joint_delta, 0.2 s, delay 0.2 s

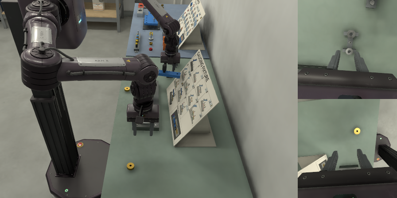R joints 86 76 -100 104 -77 -4 27, 405 -391 1047, 1 0 -100, -100 0 -1, 50. L joints 83 27 -126 65 -51 9 43, 537 242 902, 1 0 -100, 100 0 1, 37. Torso joints 902. Base. Camera 424 -1049 1754, 0 77 -64, 100 2 3

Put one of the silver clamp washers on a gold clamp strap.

R502513501518498497504500 L507513501526500488506500 B504499500
